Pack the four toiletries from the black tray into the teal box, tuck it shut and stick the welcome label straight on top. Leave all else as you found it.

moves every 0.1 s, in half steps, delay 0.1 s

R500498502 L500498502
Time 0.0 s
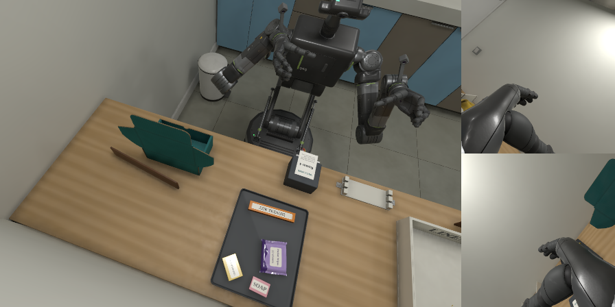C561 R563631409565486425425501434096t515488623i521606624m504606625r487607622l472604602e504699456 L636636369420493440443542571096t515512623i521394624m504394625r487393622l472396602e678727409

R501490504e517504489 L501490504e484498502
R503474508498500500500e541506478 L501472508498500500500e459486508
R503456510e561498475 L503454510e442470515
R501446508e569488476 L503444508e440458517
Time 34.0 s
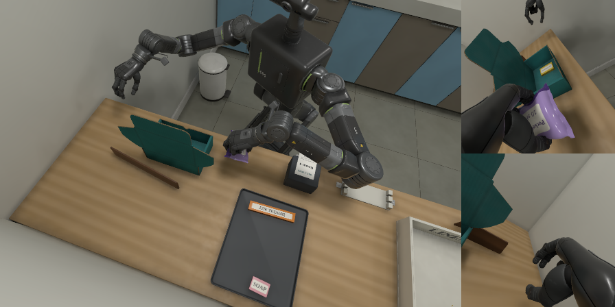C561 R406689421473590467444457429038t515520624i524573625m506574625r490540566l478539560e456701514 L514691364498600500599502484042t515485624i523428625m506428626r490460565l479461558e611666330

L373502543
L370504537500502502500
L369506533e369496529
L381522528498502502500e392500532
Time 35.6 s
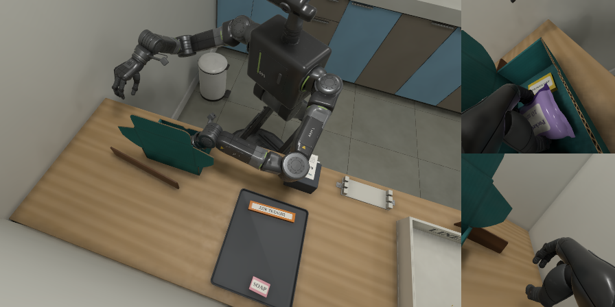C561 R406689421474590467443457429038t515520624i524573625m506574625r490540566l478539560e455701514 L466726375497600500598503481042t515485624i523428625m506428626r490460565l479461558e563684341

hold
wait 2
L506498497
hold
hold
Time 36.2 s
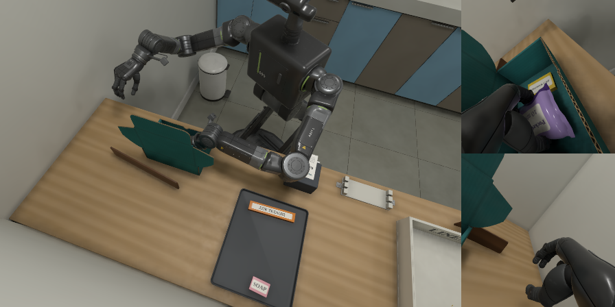C561 R406689421474590467443457429038t515520624i524573625m506574625r490540566l478539560e455701514 L466726375497600500598503481042t515485624i523428625m506428626r490460565l479461558e564684340

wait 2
Lt500498500i500501500l500500501
Lt500504501i500493502m500493501
Lt500515501i500484502m500480501r500500501
Lt500521500i500473500m500473500
Lt501518499i500479499m500476499
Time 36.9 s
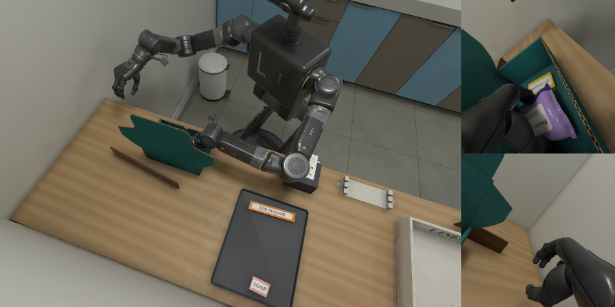C561 R406689421474590467443457429038t515520624i524573625m506574625r490540566l478539560e455701514 L466726375497600500598503481056t515492625i524420627m506421627r490460565l478461559e564684340

Lt501513497i500483497m500487498
Lt500504499i500493499m500495499
Lt500501500i500498500
Lt500498501i500502501
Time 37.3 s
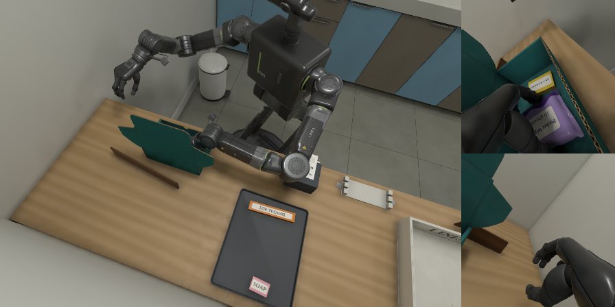C561 R406689421474590467443457429038t515520624i524573625m506574625r490540566l478539560e455701514 L466726375497600500598503481096t515511623i524396625m506398625r490460566l478461559e564684340

L502492500
L502482500e497486496
L502466500e495476495
L504450499
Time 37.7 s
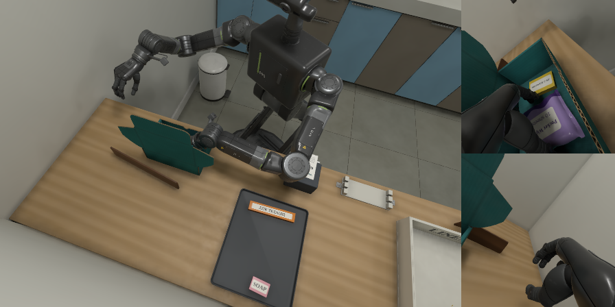C561 R406689421474590467443457429038t515520624i524573625m506574625r490540566l478539560e455701514 L466724375497600500598503481096t515509624i524398625m506398625r490460566l478461559e564683340

L504424499
L504404501
L510394503
L525400502500498500500
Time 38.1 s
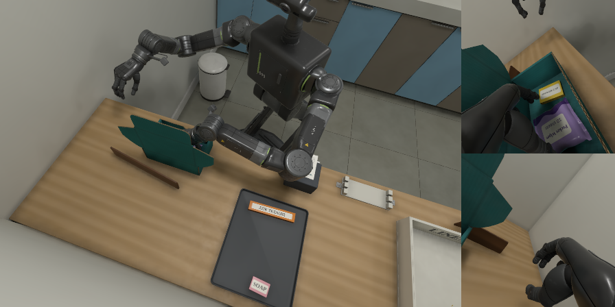C561 R406689421473590467443457429038t515520624i524573625m506574625r490540566l478539560e455701514 L466710375497600500598503482096t515509624i524398626m506398625r490460566l478461559e562675339

L563420501498488500500
L601442501494478499500e564460470
L625468500492472499500
L633482499492472499500
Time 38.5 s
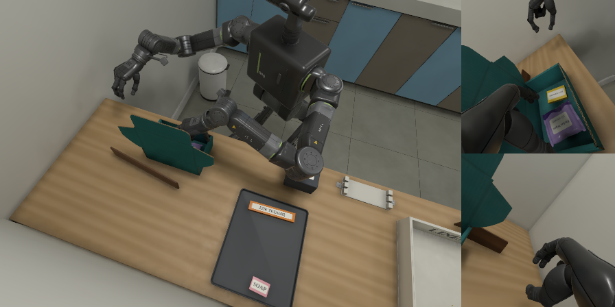C561 R406689421474590467443457429038t515520624i524573625m506574625r490540566l478539560e455701514 L478693375497600498599503489096t515509624i524398626m506398625r490460566l478461559e569666335

L634494490494470499500
L630496475494468499500
L611498443492466497500
L586500411491464495500
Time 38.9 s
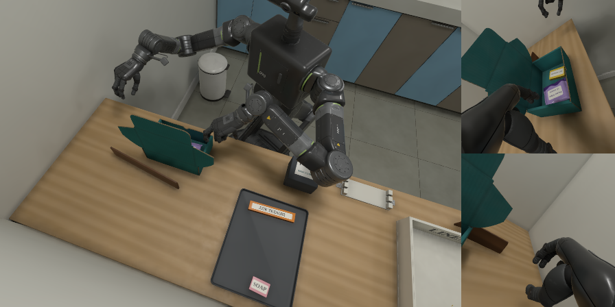C561 R406689421474590466443457429038t515520624i524573625m506574625r490540566l478539560e456701514 L505691373497600492599504511096t515509624i524398626m506398625r490460566l478461559e589664330

L556504387493466493500e585494502
L534506372495468493500e569496504
L521506368493470495500e553502504
L517506368493472495500e535504505
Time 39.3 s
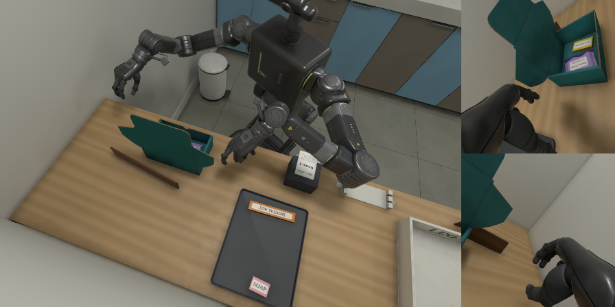C561 R406689421473590467444457429038t515520624i524573625m506574625r490540566l478539560e455701514 L518691350504599487594501535096t515509624i524398626m506398625r490460566l478461559e608663330

L517506366493472495500e525502504
L515504368491472495500e512500502
L515506368491472495500e506502501
L515506368492472497500
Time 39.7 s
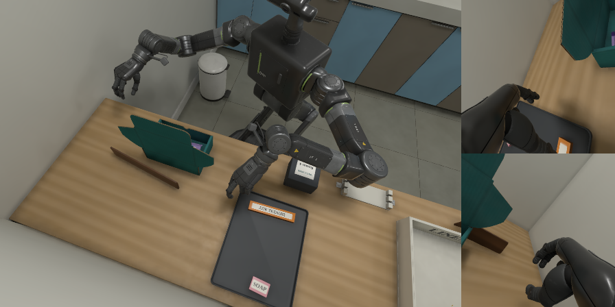C561 R406689421473590467444457429038t515520624i524573625m506574625r490540566l478539560e455701514 L522693322510598484585500553096t515509624i524398626m506398625r490460566l478461559e614663330

L515504370492472497500
L515506368491472495500
L515506368491472495500
L515506368492472497500
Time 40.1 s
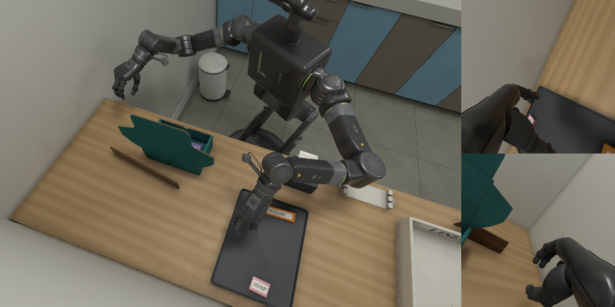C561 R406689421473590467444457429038t515520624i524573625m506574625r490540566l478539560e456701514 L525694294517597482572500569096t515509624i524398626m506398625r490460566l478461559e611664330

L515510370492470497500e451496495
L518516374491468495500e441496497
L522530390491472495500e441504497
L524542414493476495500e452512501
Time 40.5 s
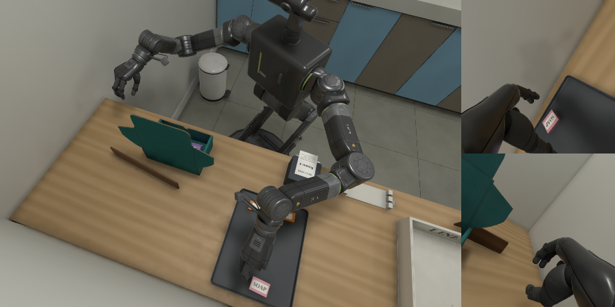C561 R406689421473590467443457429038t515520624i524573625m506574625r490540566l478539560e455701514 L529697266524595483555501583096t515509624i524398626m506398625r490460566l478461559e601663329

L523544438493480497500e464514501
L518538459495486497500
L511522480496492499500
hold
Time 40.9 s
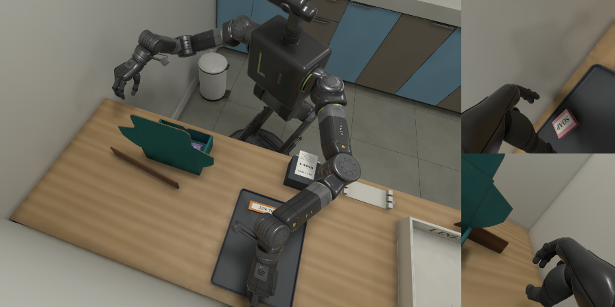C561 R406689421473590467443457429038t515520624i524573625m506574625r490540566l478539560e455701514 L534706252530594484542502591096t515509624i524398626m506398625r490460566l478461559e593666329

L500498502498500500500
hold
hold
hold
hold
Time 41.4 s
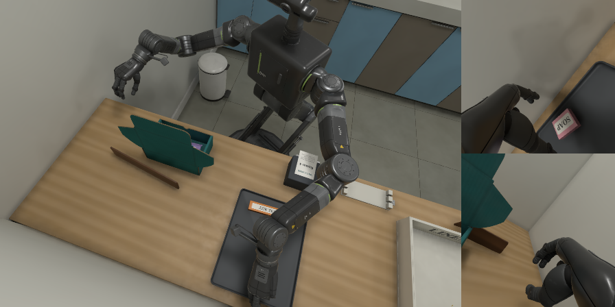C561 R406689421473590467444457429038t515520624i524573625m506574625r490540566l478539560e455701514 L534707251530594483541503591096t515509624i524398626m506398625r490460566l478461559e593666329

L496498503
hold
hold
hold
L505508503t500497500i500501500m500503500
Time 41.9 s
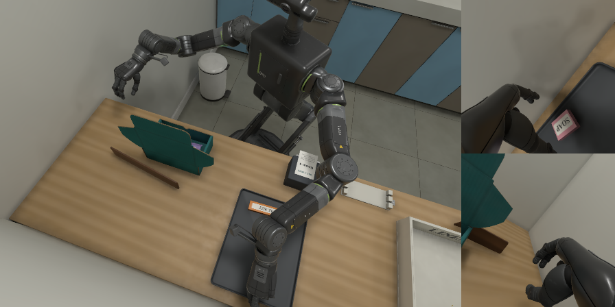C561 R406689421473590467443457429038t515520624i524573625m506574625r490540566l478539560e455701514 L534707251530594483541503591096t515509624i524398626m506398625r490460566l478461559e592666330

L507522503t500492500i500506500m500508500
L508536503t500488500i500509500m500512500
L511544504i500507499m500512500
L511544504i500508499m500511500
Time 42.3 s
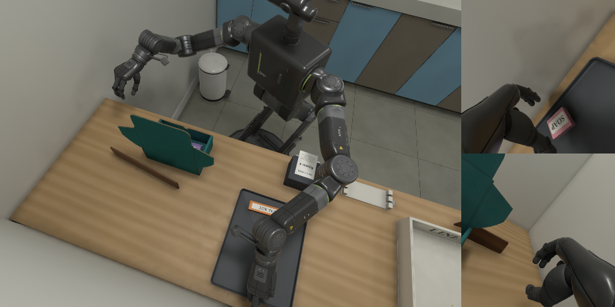C561 R406689421473590467444457429038t515520624i524573625m506574625r490540566l478539560e455701514 L535714251530594483541503591074t516497626i524407626m506409625r490460566l478461559e594669330

L510540503t499497498i500509499m500505500
L506530501t499497500i500504500m500504500
L502524502t500495500i500504500
L500518502t500497500
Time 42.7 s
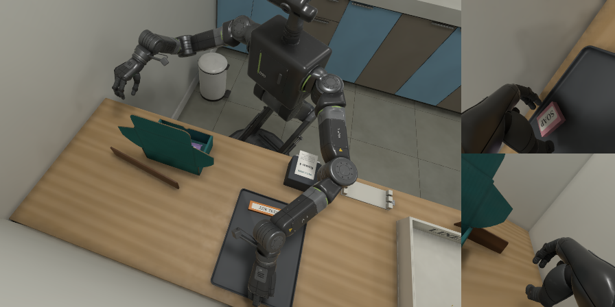C561 R406689421473590467444457429038t515520624i524573625m506574625r490540566l478539560e455701514 L536722252530594483541503591064t515493625i524414625m506415625r490460566l478461559e595673330

L500516502t501492500i500505500m500504499r500500498l500500499
L500514502t499500500i500501500m500501500r500500501l500500501
L500510502t500499500r500500501
L502504502m500498500r500500501
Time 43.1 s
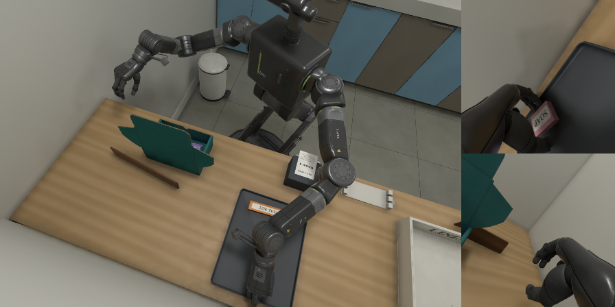C561 R406689421473590467444457429038t515520624i524573625m506574625r490540566l478539560e455701514 L536725252530594483541503591057t515489625i524417625m506418625r490460566l478461559e594674330

Lm500499500
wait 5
L504498501
hold
hold
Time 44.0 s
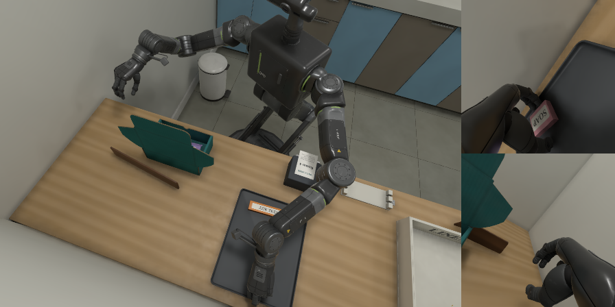C561 R406689421473590467443457429038t515520624i524573625m506574625r490540566l478539560e455701514 L537725252530594483541503591058t515490624i524416625m506416625r490460566l478461560e595674330

hold
Lt500495500i500506500m500506500
Lt500489500i500511500m500511500
Lt500488500i500512500m500512500
L500500502t500489500i500512500m500511500
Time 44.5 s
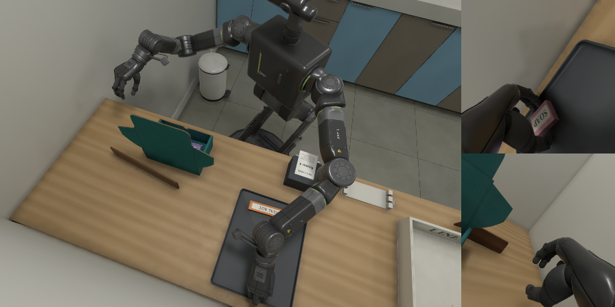C561 R406689421473590467444457429038t515520624i524573625m506574625r490540566l478539560e455701514 L537725252530594483541503591041t515481625i523424625m506426625r490460566l478461560e595674330

Lt500499500i500501500m500501500l501500499
Lt501493498i500502499m500502498r500499498l501500498
Lt501485496i500505498m500505497r500500497l501500497
Lt501484497i500506499m500507498r500500497
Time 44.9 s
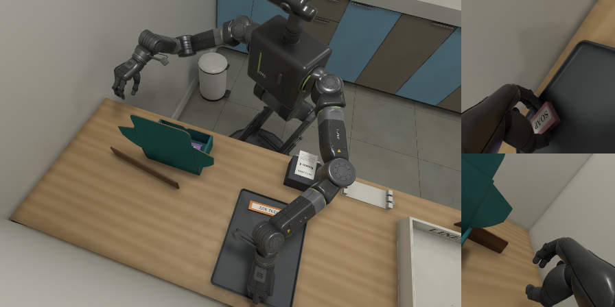C561 R406689421473590467444457429038t515520624i524573625m506574625r490540566l478539560e455701514 L537725252530594483541503591039t515480624i523426625m506427625r490460565l479461559e595674330

Lt501484497i499509499m499509498r500500497l501500497
Lr500500497
Lr500500497l500500498
Lm500509498r500500497l500500498
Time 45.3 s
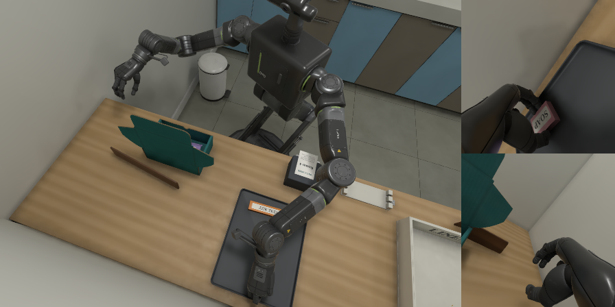C561 R406689421473590467443457429038t515520624i524573625m506574625r490540566l478539560e455701514 L536725252530594483541503591037t515479624i523426625m506427625r490460561l479461556e595674330

hold
Lr500499497l500499498
hold
L502498502
L502490502r499499498l500499498
L502480502
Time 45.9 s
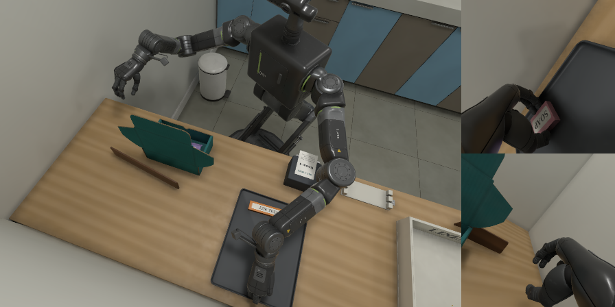C561 R406689421473590467443457429038t515520624i524573625m506574625r490540566l478539560e455701514 L536725252530594483541503591037t515479624i523426625m506427625r491459558l479460553e595674330

L501462504500502500500t500489498i500506499m500506498
L497444508500504500500r500498499l500499499e508474497
L490422518500510500500e512464496
L486406526500516500500
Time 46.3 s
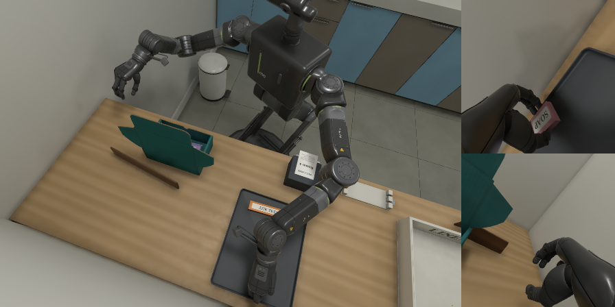C561 R406689421473590467444457429038t515520624i524573625m506574625r490540566l478539560e455701514 L536715253530594482544503590037t515480624i523427625m506427625r490457556l478458551e597669330

L486402541500518500500
L484412559500520500500
L484434587500526500500t500488498
L482452614502532500500t500486497i500507499m500507498
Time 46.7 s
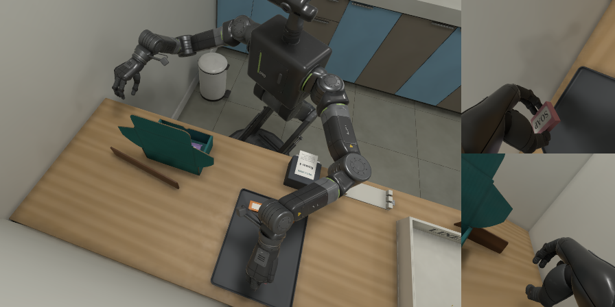C561 R406689421473590467443457429038t515520624i524573625m506574625r490540566l478539560e456701514 L532698262527594478555504583037t515480624i523427625m506427625r490457556l478458551e601665329

L487472631502534500500t500484497m500508498e551492505
L486484638502532500500i499508499e550492507
L486492639502532500500t501483497
L486494639502532500500t502483496
